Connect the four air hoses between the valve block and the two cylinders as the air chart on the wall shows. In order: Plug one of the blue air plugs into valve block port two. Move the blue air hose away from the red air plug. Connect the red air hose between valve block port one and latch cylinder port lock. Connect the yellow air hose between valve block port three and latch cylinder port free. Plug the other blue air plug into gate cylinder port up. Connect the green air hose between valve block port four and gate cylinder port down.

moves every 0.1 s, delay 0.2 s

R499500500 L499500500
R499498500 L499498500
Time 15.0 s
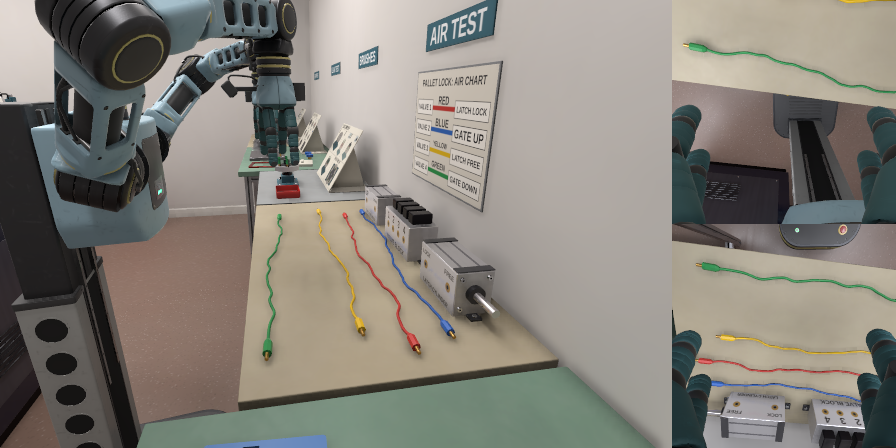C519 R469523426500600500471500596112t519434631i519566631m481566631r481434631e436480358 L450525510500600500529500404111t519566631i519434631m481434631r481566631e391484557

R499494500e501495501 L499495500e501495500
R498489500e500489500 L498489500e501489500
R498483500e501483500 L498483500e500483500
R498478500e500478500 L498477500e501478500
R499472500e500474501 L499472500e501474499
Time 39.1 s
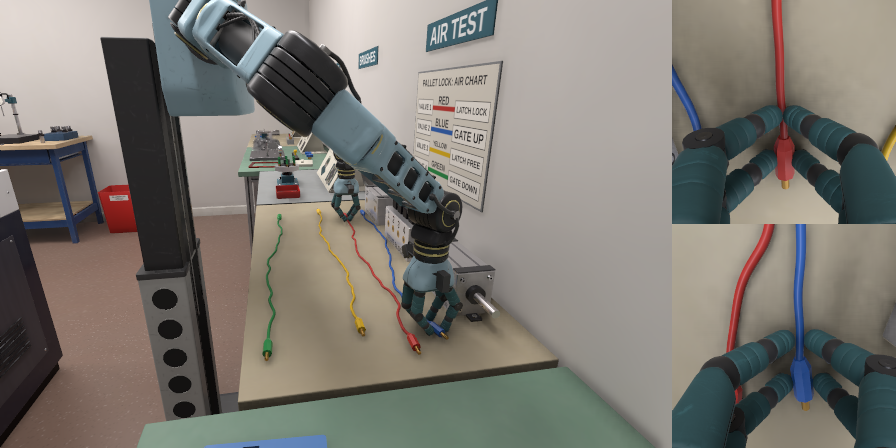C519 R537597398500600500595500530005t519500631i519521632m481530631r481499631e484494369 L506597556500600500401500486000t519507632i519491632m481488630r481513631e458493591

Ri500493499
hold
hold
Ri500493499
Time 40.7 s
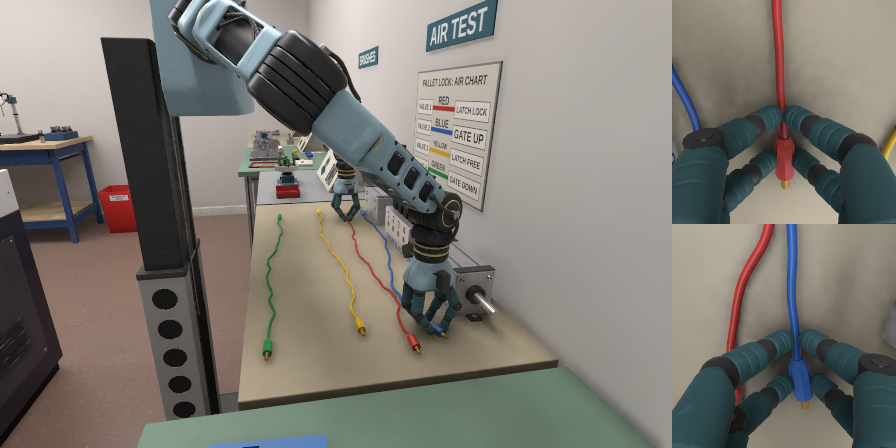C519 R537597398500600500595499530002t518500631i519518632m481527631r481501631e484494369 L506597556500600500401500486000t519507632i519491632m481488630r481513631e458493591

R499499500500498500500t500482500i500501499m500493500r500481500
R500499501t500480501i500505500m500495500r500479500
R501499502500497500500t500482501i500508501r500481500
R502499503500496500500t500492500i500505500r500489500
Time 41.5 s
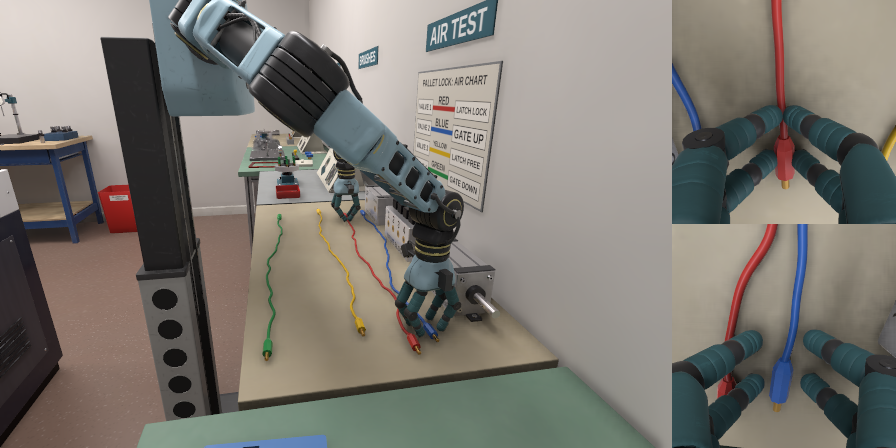C519 R538597399500600500593500537027t519478631i519521631m481521631r481477631e485494369 L506597556500600500401500486000t519507632i519491632m481488630r481513631e458493591

R501500502500496500500
R501500502500497500500
hold
hold
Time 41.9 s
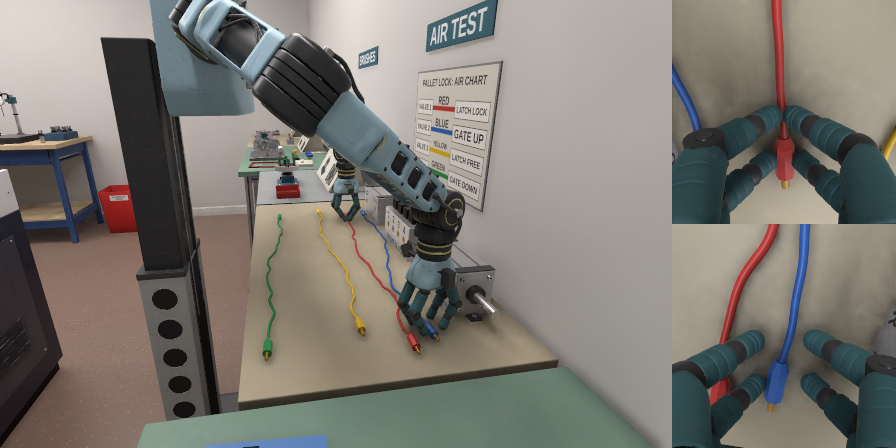C519 R539597399500600500591500541026t519479631i519521631m481521631r481478631e485495370 L506597556500600500401500486000t519507632i519491632m481488630r481513631e458493591

hold
hold
Rt500505500i500496500m500496500r500504500
R499501501i500495500
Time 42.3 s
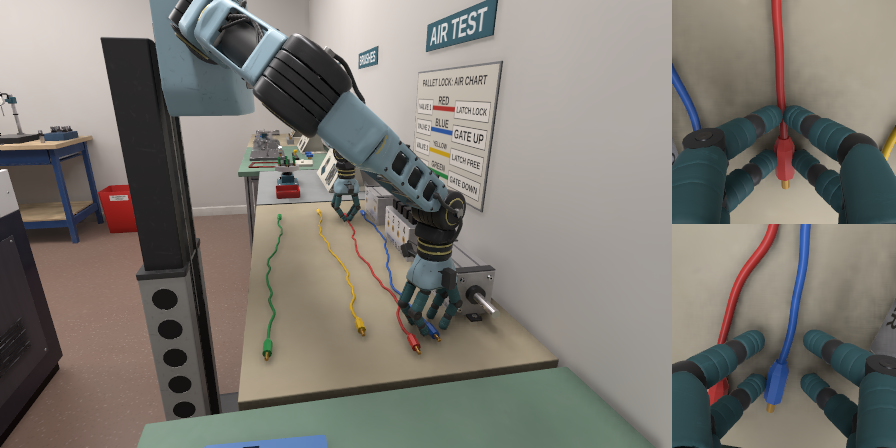C519 R539597399500600500591500541026t519479631i519521631m481521631r481478631e486495370 L506597556500600500401500486000t519507632i519491632m481488630r481513631e458493591

Rt500505500m500496500r500504500
R499501500t500505500i500495500m500496500r500504500
Rt500505500i500495500m500496500r500504500
Rt500505500i500495500m500496500r500504500
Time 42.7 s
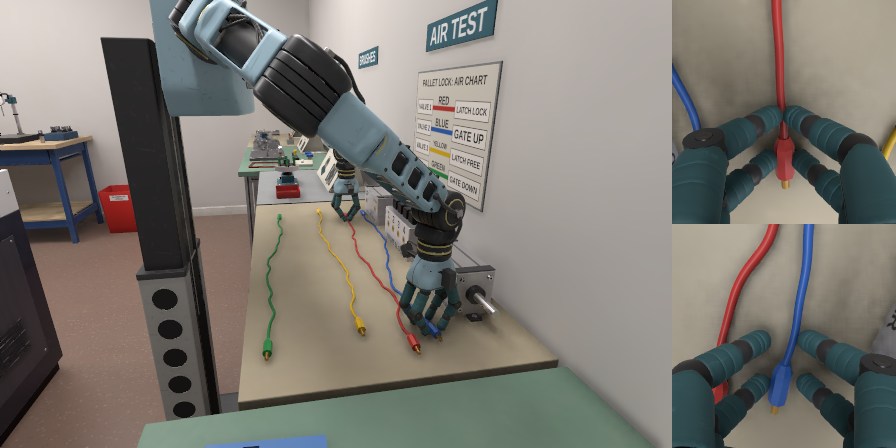C519 R539597399500600500591500541016t519484631i519517631m481516631r481482631e486495370 L506596556500600500401500486000t519507632i519491632m481488630r481513631e458493591

Rt500505500i500495500m500496500r500504500
Rt500505500i500495500m500495500r500499500
Rt500505500i500495500m500501500
Rt500505500i500494500m500501500
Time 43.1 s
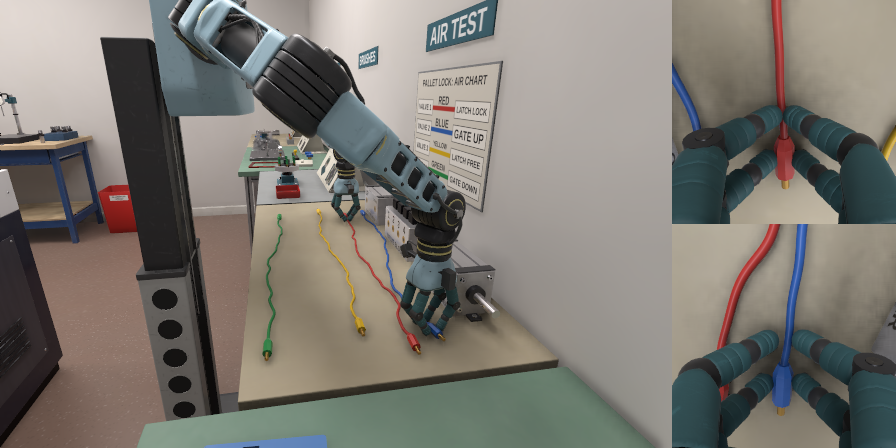C519 R539597399500600500591500541006t518490631i519513631m481513631r481484631e486495370 L506597556500600500401500486000t519507632i519491632m481488630r481513631e458493591

Rt500505500i500494500r500501500
Rt500506500i500493500r500501500
Rt500507499i500492499
Rt500507497i500490496m500493498r500507498
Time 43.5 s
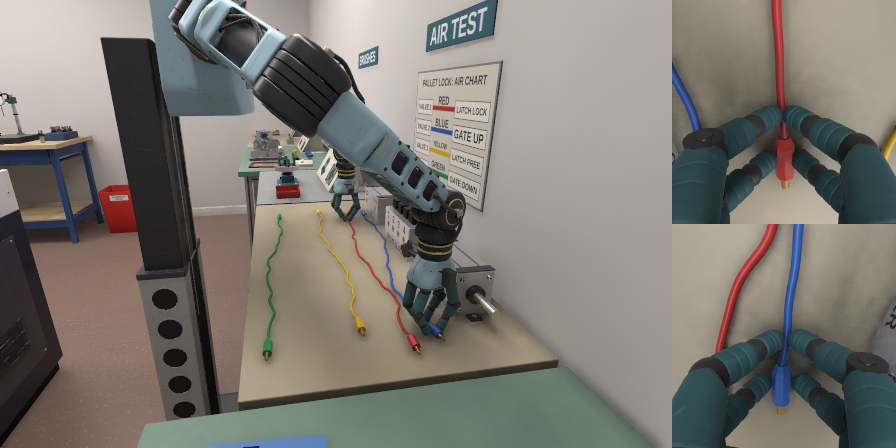C519 R539596399500600500591500541002t518493633i519511633m481514631r481483631e485495370 L506597556500600500401500486000t519507632i519491632m481488630r481513631e458493591

Rt500515492i500478489m500481492r500519493
Rt500521487i500468481m500472485r500528486
Rt500523487i500467480m500471484r500529485
Ri500467480
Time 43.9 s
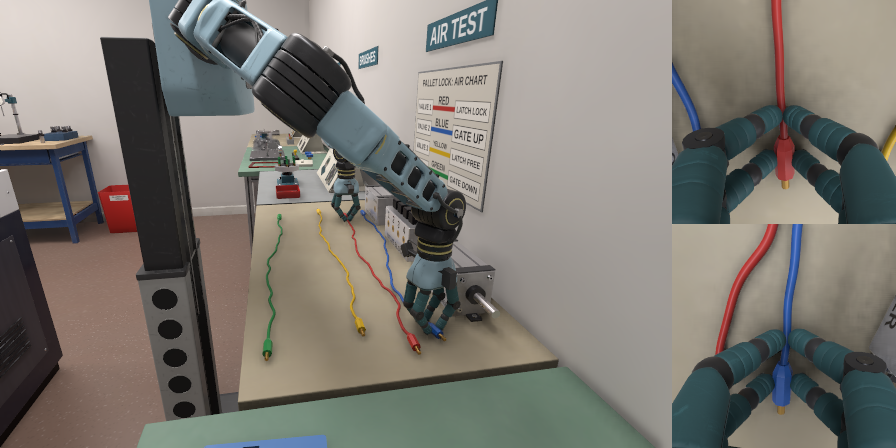C519 R539596399500600500591500541000t518494633i519510633m481511631r481486631e485495370 L506597556500600500401500486000t519507632i519491632m481488630r481513631e458493591

hold
R498499501500498500500
R496495501500495500500
R492487506500491500500
R487476513500486500500
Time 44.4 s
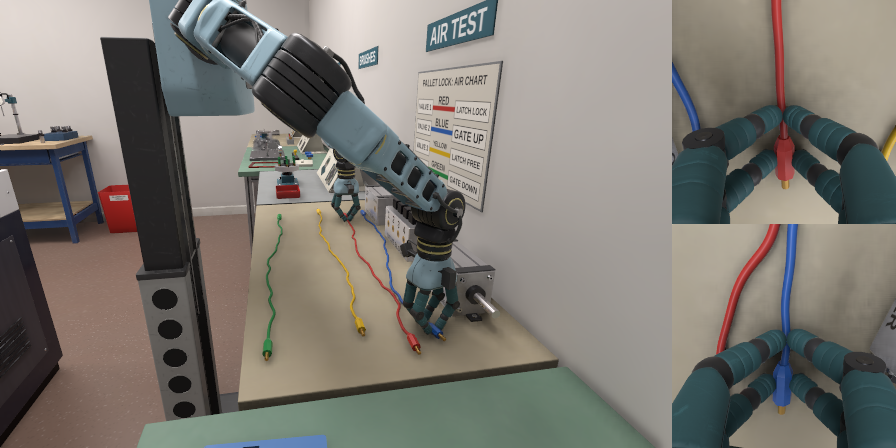C519 R538596399500600500590500543000t518494632i519510633m481511631r481486631e485494370 L506597556500600500401500486000t519507632i519491632m481488630r481513631e458493591

R482469524500481500500
R478466537500478500500
R476468548500476500500
R477473557499476500500
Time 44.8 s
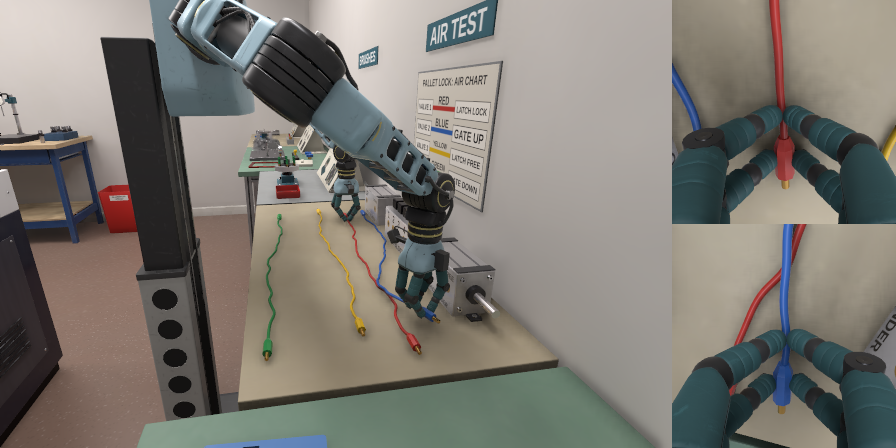C519 R533587406501600500580499560000t518494632i519510633m481511631r481486631e483490366 L506597556500600500401500486000t519507632i519491632m481488630r481513631e458493591

R480479563500475500500
R483485568500475501500e524509524
R485490570500475501500e528512532
R487493571500476500500e530513538
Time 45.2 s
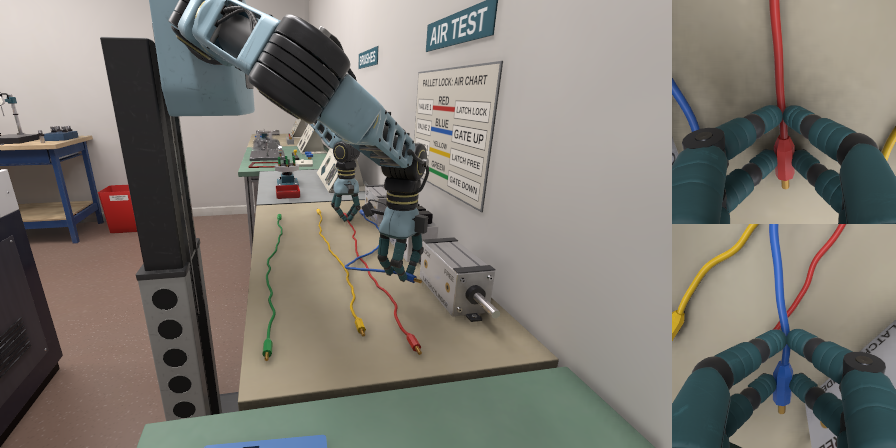C519 R527580426501600500560500580000t518494632i519510632m481511631r481487631e487491370 L506597556500600500401500486000t519507632i519491632m481488630r481513631e458493591

R487495571500476500500
R488497571500476500500
R489498571500475500500
R489500571500475500500
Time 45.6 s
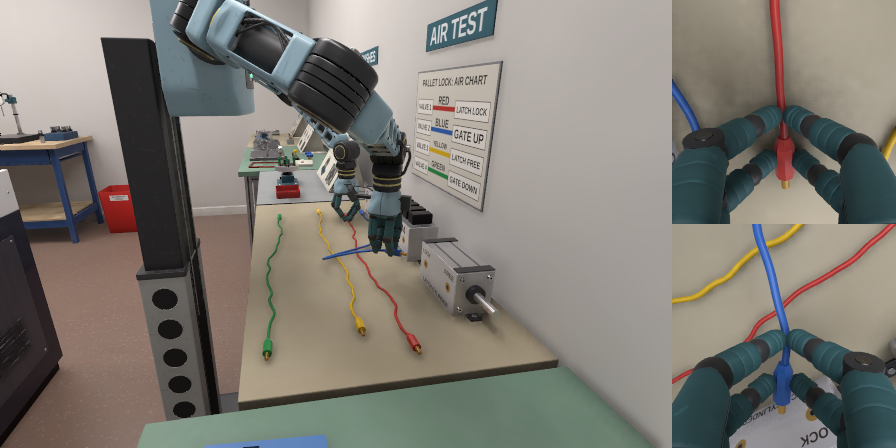C519 R523578450501600499535500593000t518494632i519510632m481511631r481487631e497496383 L506597556500600500401500486000t519507632i519491632m481488630r481513631e458493591

R489501571501475499500
R489501572501476499500t500522487
R490502570501476499500e511506563
R491503567501477500500
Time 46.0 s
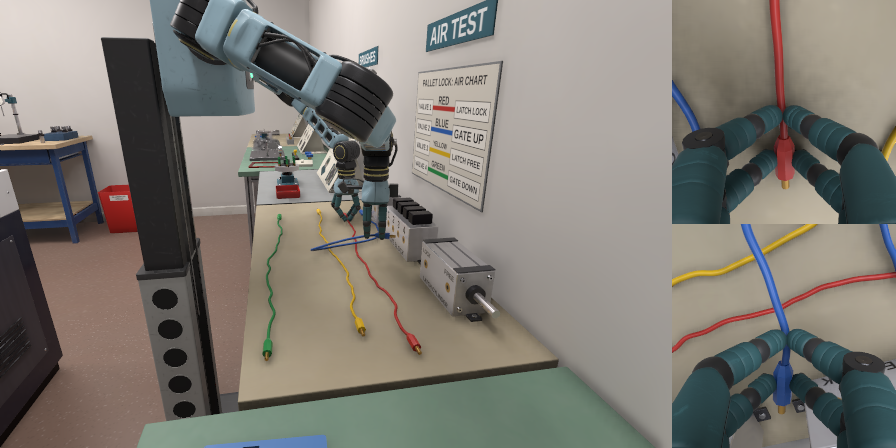C519 R520578474501600499507501600000t518494632i519509632m481511631r481487631e504501403 L506597556500600500401500486000t519507632i519491632m481488630r481513631e458493591

R495507558501480500500
R500514544501486499500
R504518528501491499500
R506517514
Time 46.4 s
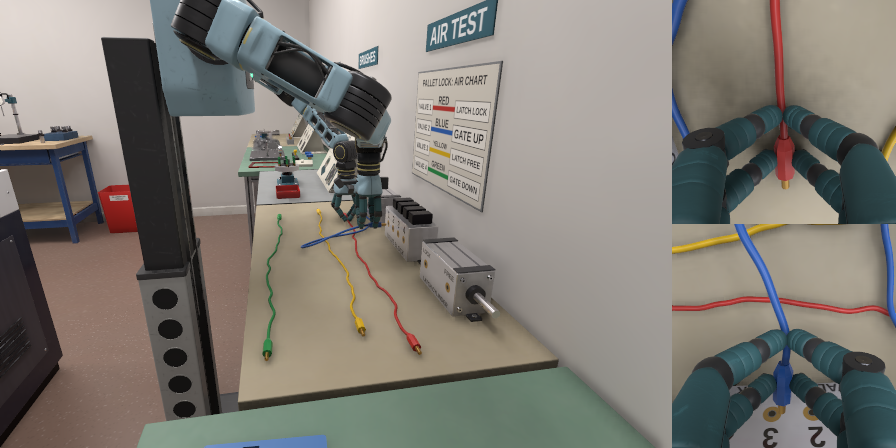C519 R518581494500600500483500599000t518495632i519509632m481511631r481487631e505503422 L506597556500600500401500486000t519507632i519491632m481488630r481513631e458493591

R506513505
hold
hold
hold
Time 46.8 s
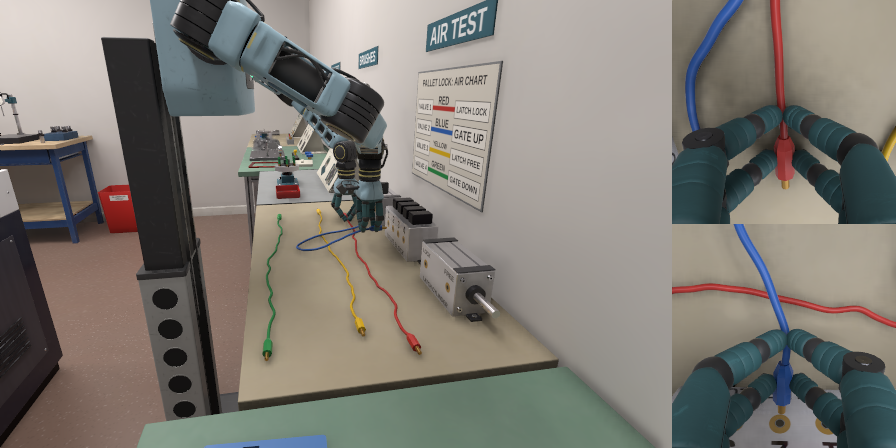C519 R520586498501600500480500598000t518495632i519509632m481511631r481487631e503504428 L506597556500600500401500486000t519507632i519491632m481488630r481513631e458493591

hold
hold
hold
R500500499
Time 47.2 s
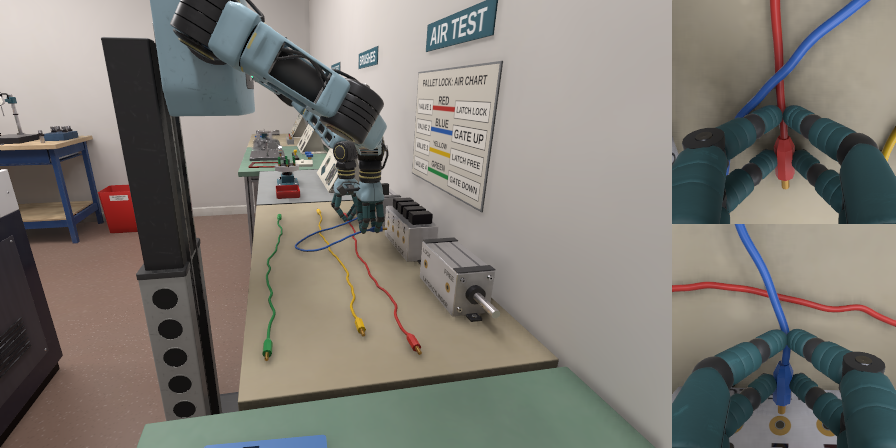C519 R520586498501600500480500598000t518495632i519509632m481511631r481487631e503504428 L506597556500600500401500486000t519507632i519491632m481488630r481513631e458493591

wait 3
R501500499
R503500499
R505499500
R506499501500499499500
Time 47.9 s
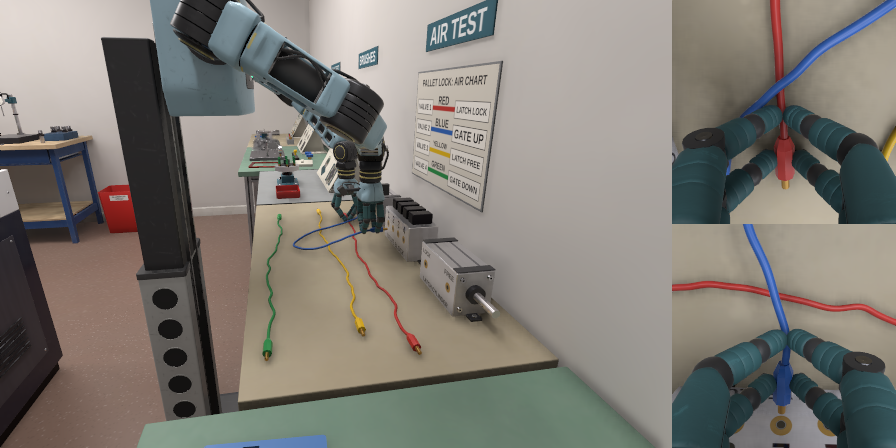C519 R521586497501600500480500598000t518495632i519509632m481511631r481487631e503505428 L506597556500600500401500486000t519507632i519491632m481488630r481513631e458493591

R507499501
R507499501
R507499500
R506500500
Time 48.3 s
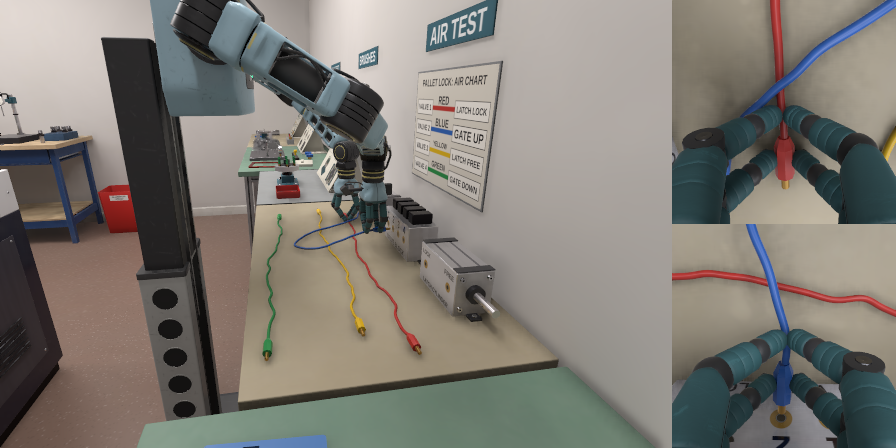C519 R523586498502600500479500598000t518495632i519510633m481511631r481487631e503504429 L506597556500600500401500486000t519507632i519491632m481488630r481513631e458493591

R506500500
R506500501
R505499501
R504499500
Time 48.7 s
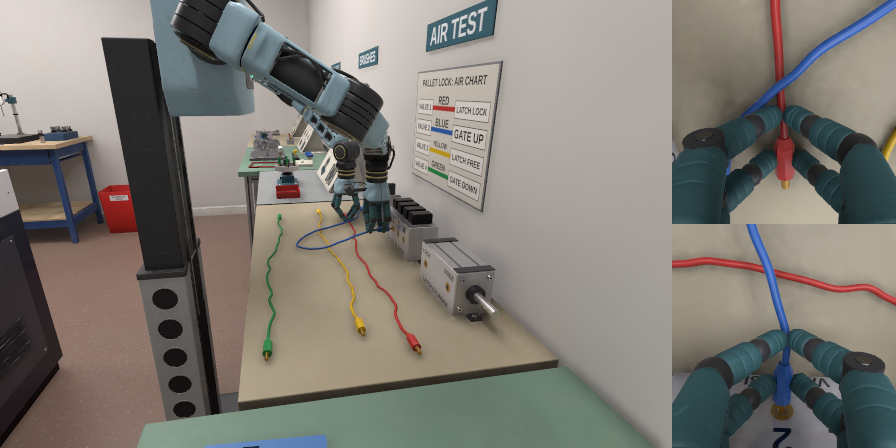C519 R525586498502600500479500598000t518495632i519510633m481511631r481487631e503504430 L506597556500600500401500486000t519507632i519491632m481488630r481513631e458493591

hold
hold
hold
R503500500
R504500500
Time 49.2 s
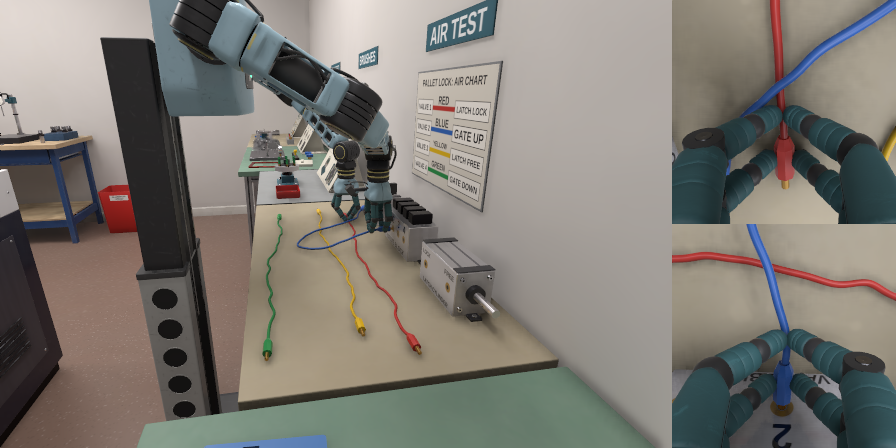C519 R526586498502600500479500598000t518495632i519510633m481512631r481487631e503504430 L506597556500600500401500486000t519507632i519491632m481488630r481513631e458493591

R505500501
R506499501
R508499501
R510500501
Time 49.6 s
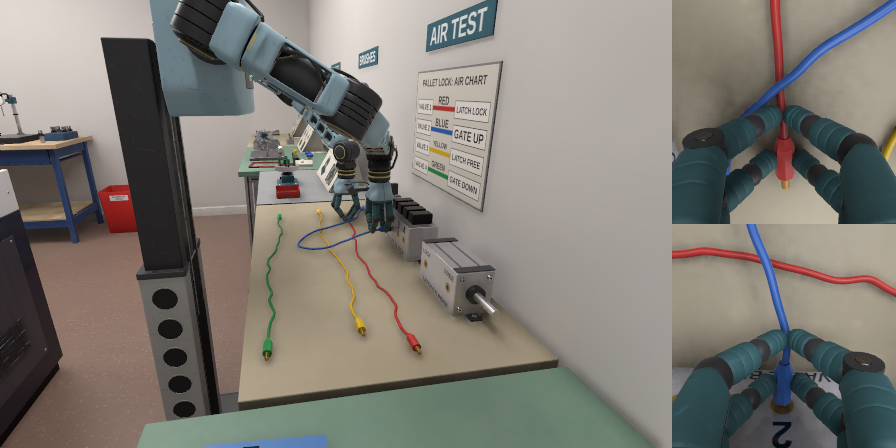C519 R527586499502600500479500598000t518495632i519510633m481512631r481487631e503504431 L506597556500600500401500486000t519507632i519491632m481488630r481513631e458493591

R511500501
R512500501
R510500501
hold
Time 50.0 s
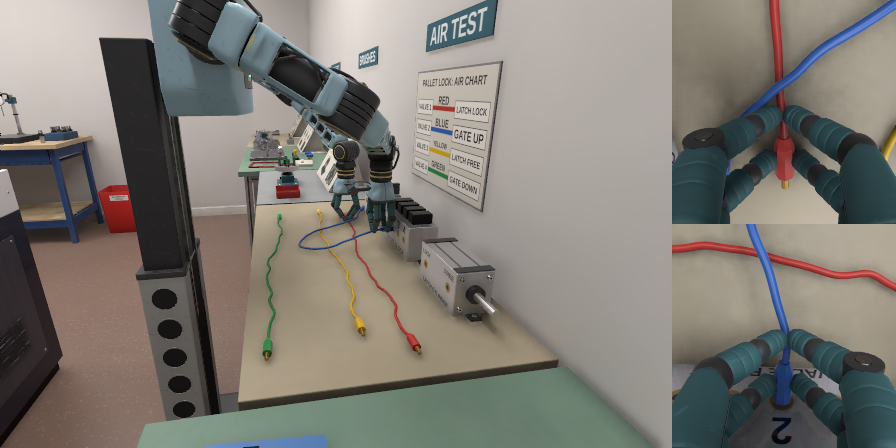C519 R528586499501600500479500598000t518495632i519510633m481512631r481487631e503504432 L506596556500600500401500486000t519507632i519491632m481488630r481513631e458493591

hold
R506500500
R503500500
R501500499
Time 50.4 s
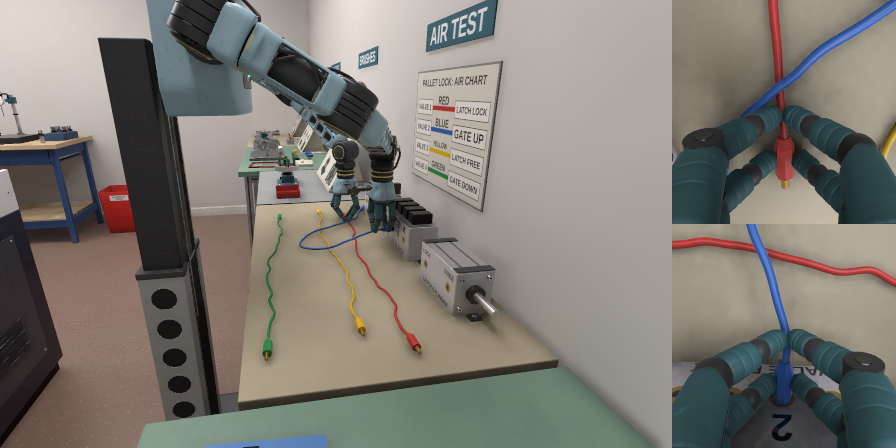C519 R529586499501600500479500598000t519495632i519510633m481511631r481487631e503504433 L505596557500600500401500486000t519507632i519491632m481488630r481513631e458493591

R499500499
R497500499
R496500499
R496500499
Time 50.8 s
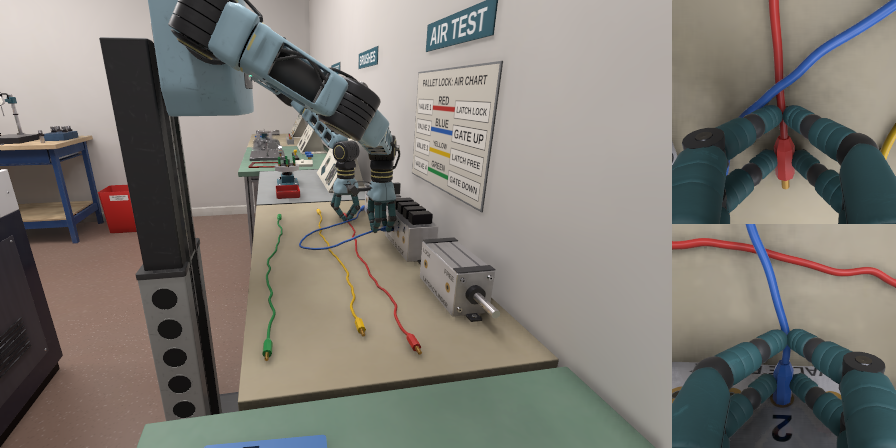C519 R528586499502600500479500598000t518495632i519510633m481511631r481487631e503504431 L506597557500600500401500486000t519507632i519491632m481488630r481513631e458493591

R496500499
hold
hold
R497500499t500519488i500470481m500474485r500525486 L493501499t500479488i500530482m500525486r500474486
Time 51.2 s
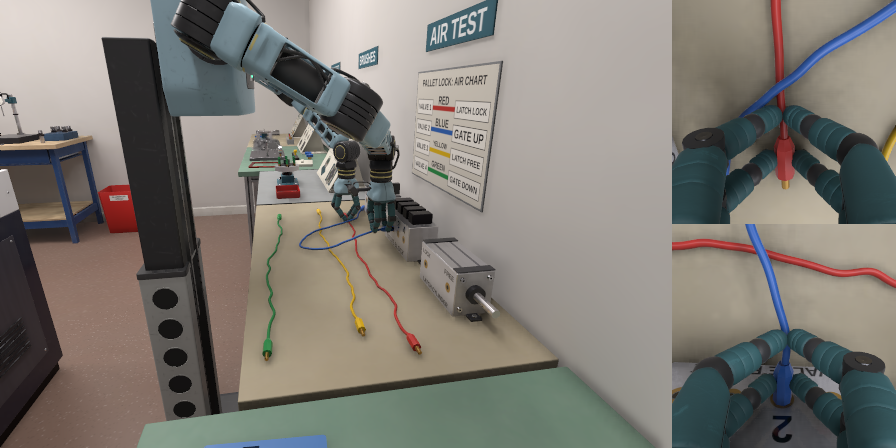C519 R528586499502600500479500598000t518495632i519510633m481511631r481487631e503504431 L506597557500600500401500486000t519507632i519491632m481488630r481513631e458493591

R498500499t500506495i500485491m500487493r500513494 L487500498t500490493i500517490m500515492r500484492
R498499499t500487499i500507497m500506499r500495499 L480500496t500506498i500498497m500499499r500500499
R498498499t500478499i500518498m500516500r500486500 L478499495t500514499i500489499m500491501r500508501
R497494499t500476500i500521499m500518500r500484500 L484494496t500515500i500487500m500491501r500509501
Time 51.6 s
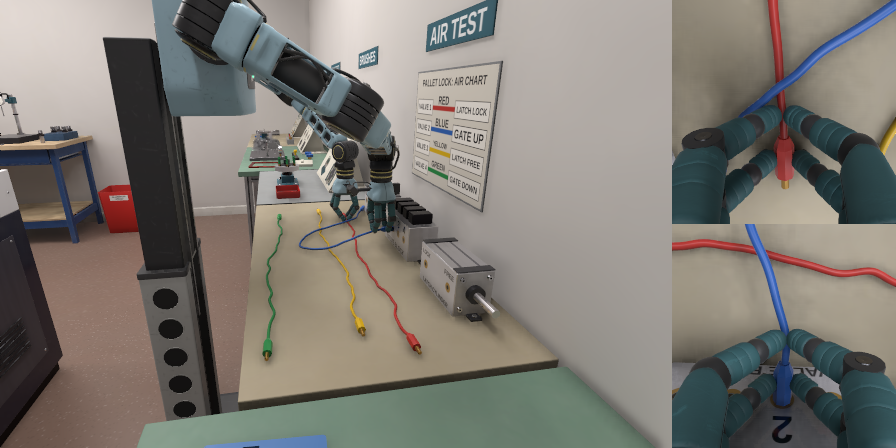C519 R528586499502600500479500598001t519493631i519510631m481512630r481486630e503504431 L503597556500600500401500486001t519508631i519490631m481487630r481514630e456493592

R495489498500501500500t500485500i500516501 L492489498m500491501r500509501e498492504
R490480497500502500500t500495500i500507500m500506500r500494500 L499483499500502500500t500504500i500495500m500496500r500504500
R484474495500505500500r500499500e508489486 L502480499500503501500m500499500r500501500
R477474488500510500500t500501500 L502482499500506501500t500499500r500499500
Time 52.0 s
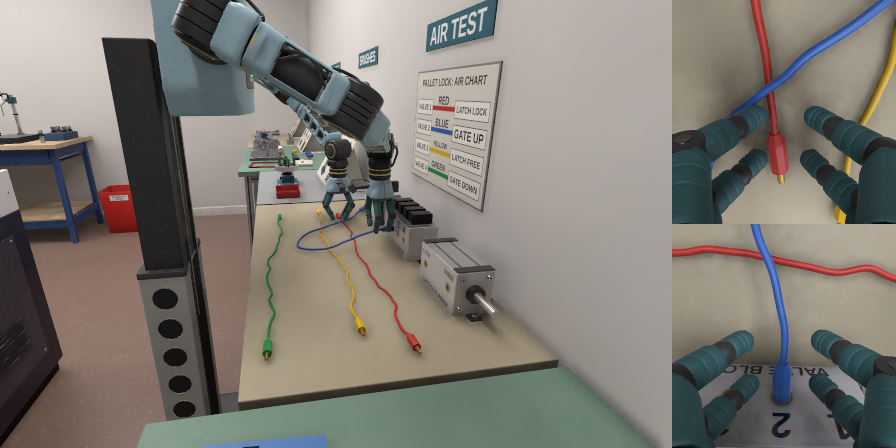C519 R527584499502600500479500598041t519471631i519528631m481528631r481472631e503503430 L499594556500600500401500486027t519522631i519479631m481479631r481522631e454491594

R473478479500515501500 L502486498500507500500t500499500m500501500
R477485465500519501500 L502491498500509500500
R485492452500522501500 L503494498500510500500
R494497442500524501500 L503495498500511500500
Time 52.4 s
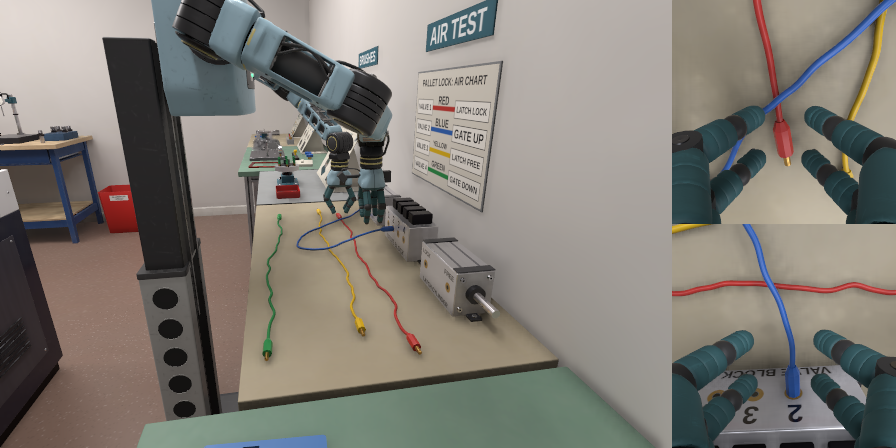C519 R519575493502600500494500600041t519471631i519528631m481529631r481471631e506501419 L500589556500600500400500494026t519522631i519479631m481479631r481521631e453488595

R499500437500525501500 L503495498500511500500
R501502435499525501500 L503495499500510500500
R501502435499524501500e485492446 L503496499500510500500
R502501435499524501500e483488447 L503496499500510500500
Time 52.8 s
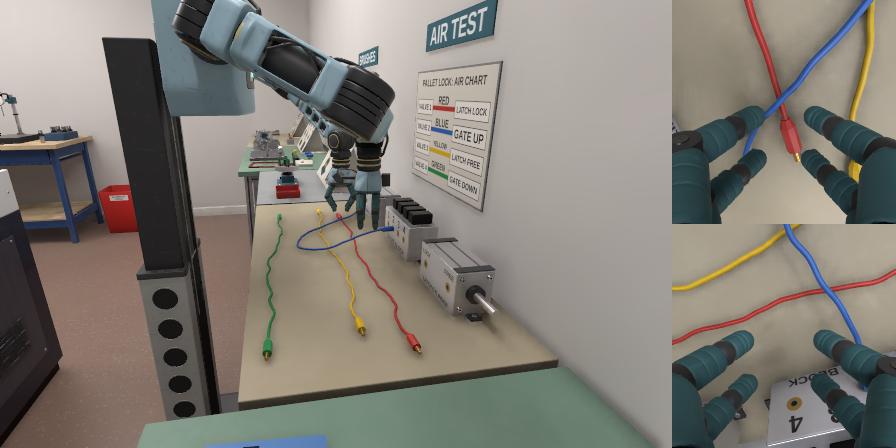C519 R518575476502600500518499598041t519471631i519528631m481529631r481472631e504501405 L502587555500600500400500505026t519521631i519479631m481479631r481521631e454487595

R502502435500525501500 L504496499501510500500
R504502435500525501500 L504496499501510500500
R505503436500524501500 L504497499500511500500
R507504436499524501500 L503497499500511500500
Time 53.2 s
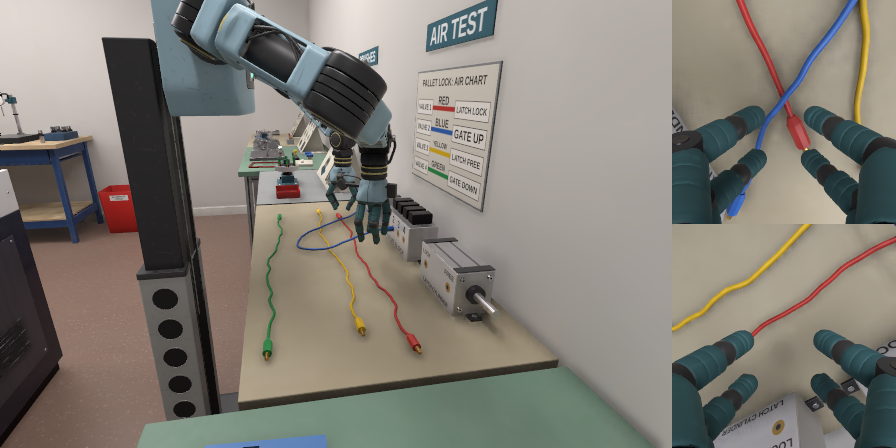C519 R519575452501600500549499587041t519471631i519528631m481529631r481472631e496496383 L503586555500600500402500518026t519521631i519479631m481479631r481521631e455487595

R509506436499524500500 L504497499500511500500
R511506437499525500500 L504497499500510500500
R511507437500524500500 L504497499500510499500
R511506438500524500500 L504498499500510499500
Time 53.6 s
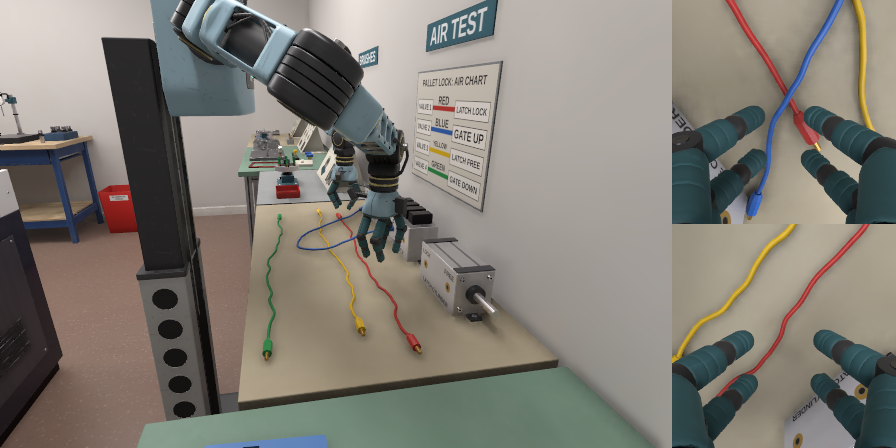C519 R522577431500600500571500570041t519471631i519528631m481529631r481472631e487492370 L505585555499600500405499531026t519521631i519479631m481479631r481521631e456486595

R511507437500524500500 L504499499500511500500
R510507438500524500500 L505499500500511500500
R510508440500524500500 L505500500500510500500
R509512446500524500500 L507501499500510500500
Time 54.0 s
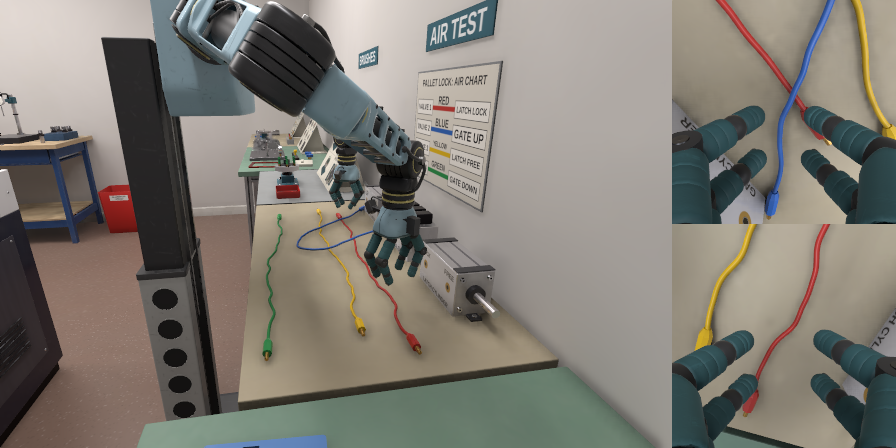C519 R525580410500600500588500548041t519471631i519528631m481529631r481472631e479487362 L507585555500600500409500542026t519521631i519479631m481479631r481521631e457486594

R507515454499522500500 L508502499500509500500
R505515466499518500500 L509503499500508500500
R502512478499513499500e501499500 L509503499
R500508488 L506502500500503499500
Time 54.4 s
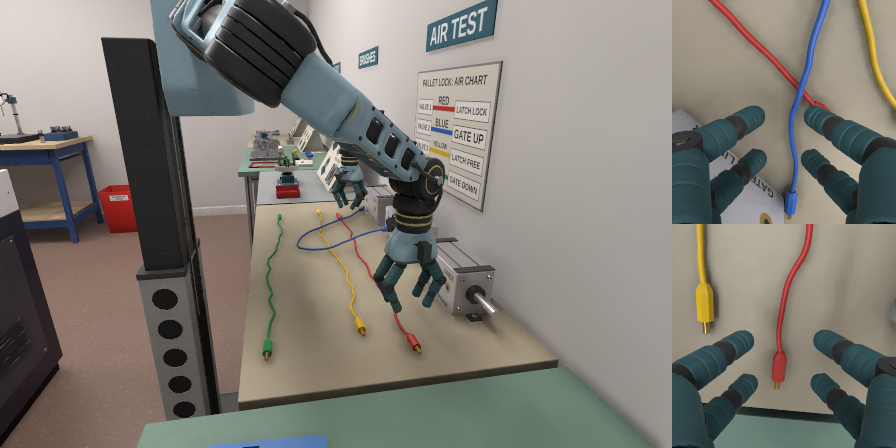C519 R528584393499600500597501524041t519471631i519528631m481529631r481472631e475486360 L509585554499600500414499552026t519521631i519479631m481479631r481521631e459487593

R500503495500503499500 L502501500e504498498
hold
L499500500500500500500
L499500500
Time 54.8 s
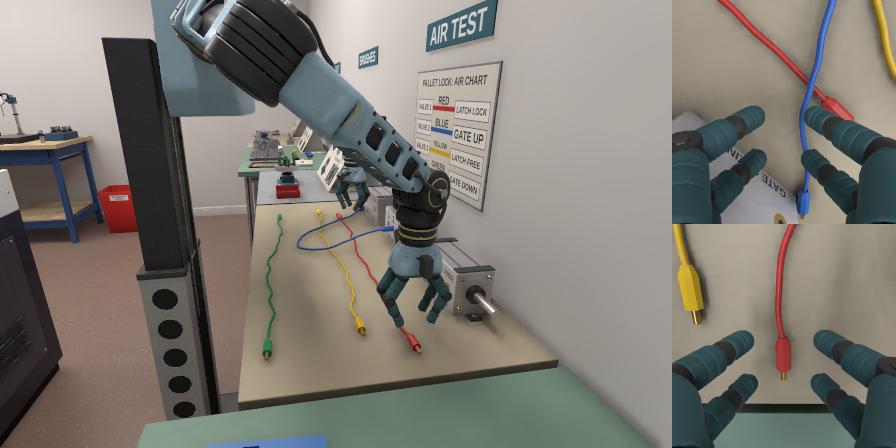C519 R529586390500600500598500517041t519471631i519528631m481528631r481472631e475485360 L511586554500600500416500554026t519521631i519479631m481479631r481521631e461487592

hold
hold
hold
hold
R498499501
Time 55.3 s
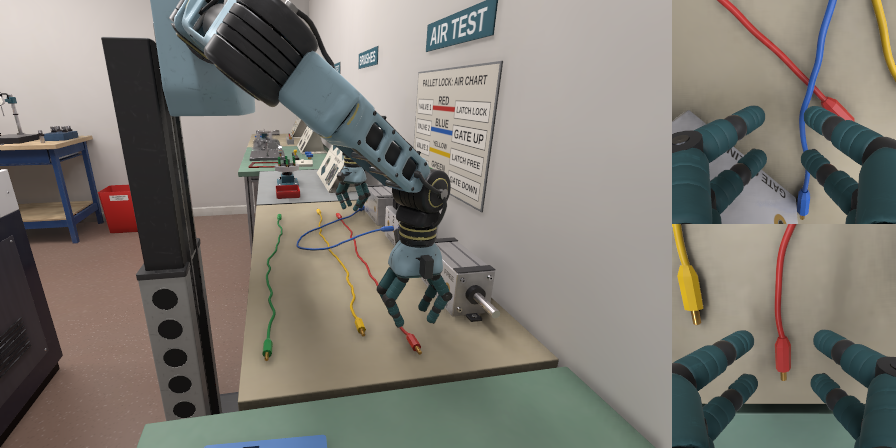C519 R529586391500600500598500518041t519471631i519528631m481528631r481472631e476485360 L511586554500600500416500554026t519521631i519479631m481479631r481521631e461487592

hold
R498499501
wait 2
L498504514500495500500
L498508526500490500500
L498513530500488500500
L498516525500490499500
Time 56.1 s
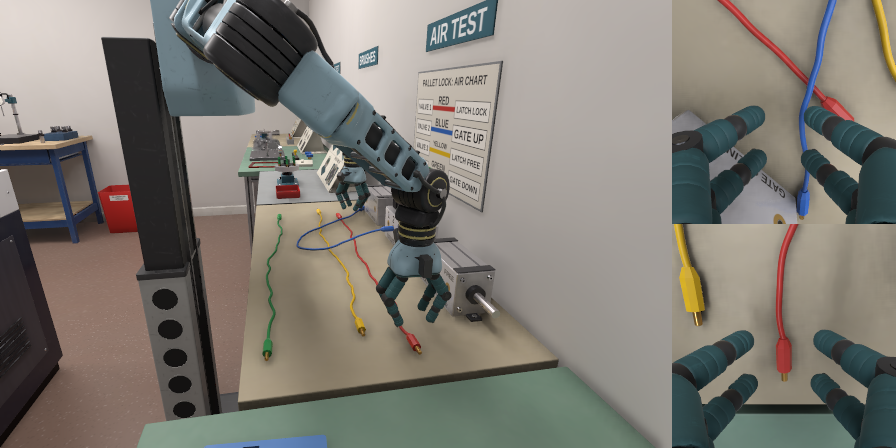C519 R528586391500600500598500518041t519471631i519528631m481528631r481472631e475485360 L511587556500600500414500552026t519521631i519479631m481479631r481521631e460487592

L499519515500494499500
L499520507
L499517502
L499512500
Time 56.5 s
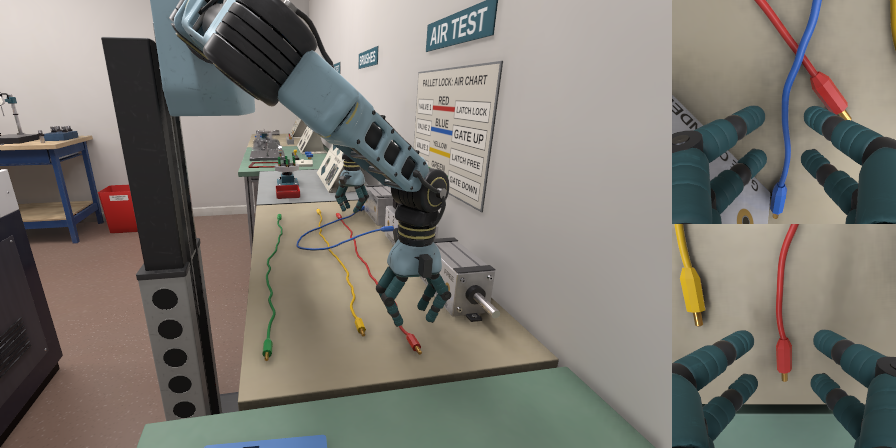C519 R528586391500600500598500518041t519471631i519528631m481528631r481472631e475485360 L511592563500600500410500543026t519521631i519479631m481479631r481521631e459489592

L499507500
L499503500
hold
hold
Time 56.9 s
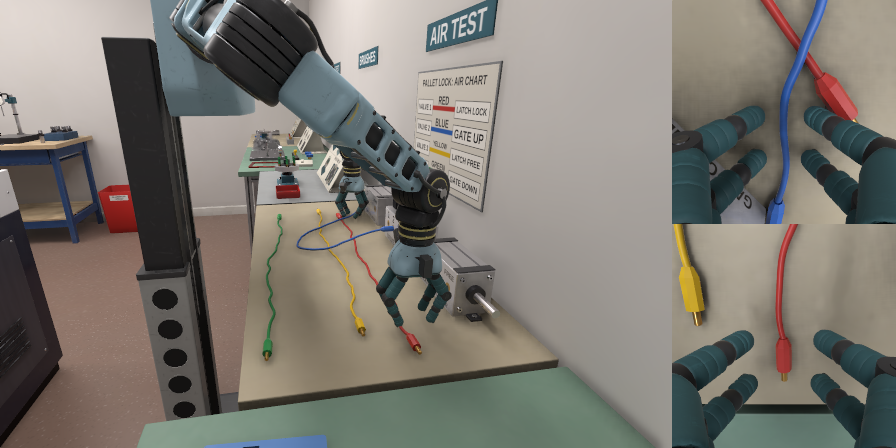C519 R529586391500600500598500518041t519471631i519528631m481528631r481472631e475485360 L511597564500600500409500542026t519521631i519479631m481479631r481521631e460491591

Lt500495500i500504500m500505500r500495500
hold
Lt500495500i500504500m500505500r500495500
Lt500495500i500504500m500505500r500495500
Lt500495500i500504500m500505500r500495500
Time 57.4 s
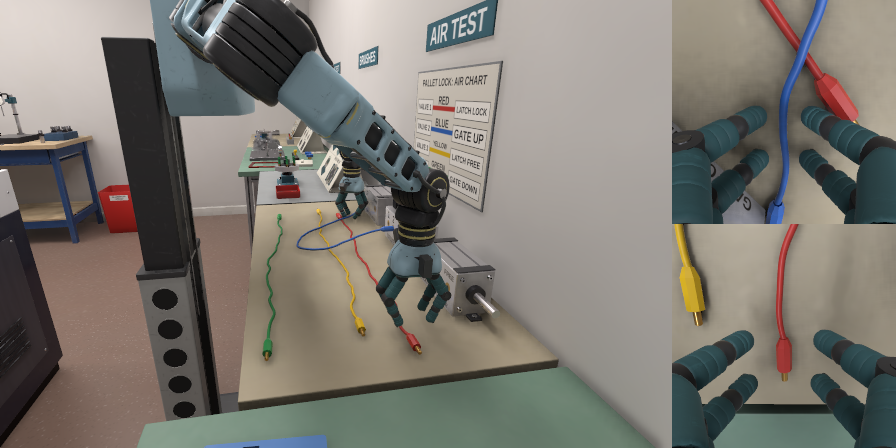C519 R528586391500600500598500518041t519471631i519528631m481528631r481472631e475485360 L511597564500600500409500542019t519517631i519482631m481482631r481518631e460491591

Lt500495500i500504500m500505500r500495500
Lt500495500i500504500m500505500r500495500
Lt500495500i500504500m500505500r500495500
Lt500495500i500504500m500505500r500495500
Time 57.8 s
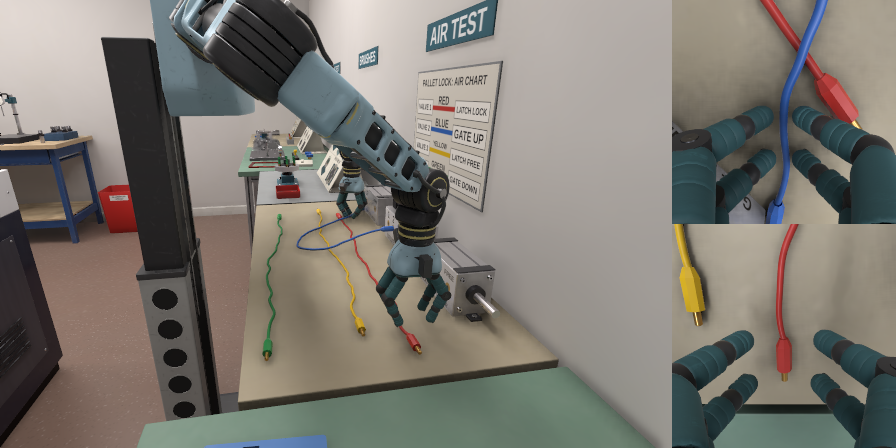C519 R528586391500600500598500518041t519471631i519528631m481528631r481472631e475485360 L511597564500600500409500542010t519512631i519486631m481488631r481513631e460491591

Lt500495500i500504500m500505500r500495500
Lt500495500i500505500m500505500r500495500
Lt500494500m500506500r500494500
Lt500493499i500502499m500507499r500493499
